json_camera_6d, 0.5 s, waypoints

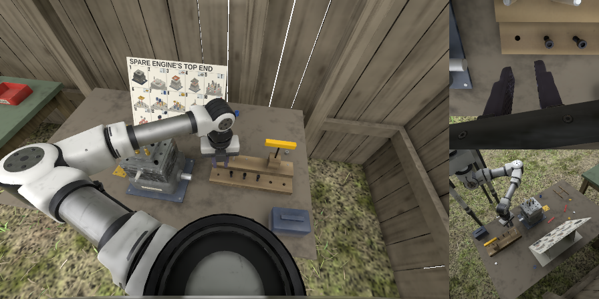R -15 48 663, -1 60 80, 100 -5 5, 26. Base. Head 0 54. Camera 693, 0 -59 -81
{"arm": {"position": [-0.015, 0.048, 0.663], "rotation": [-0.069, -0.802, 0.594, 0.998, -0.051, 0.048], "gripper": 0.026}, "base": [0.000, 0.000, 0.000], "head": [0.000, 0.944]}

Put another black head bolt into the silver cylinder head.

{"arm": {"position": [0.021, 0.057, 0.686], "rotation": [0.155, -0.798, 0.583, 0.988, 0.126, -0.090], "gripper": 0.027}, "base": [0.000, 0.000, 0.000], "head": [0.000, 0.944]}
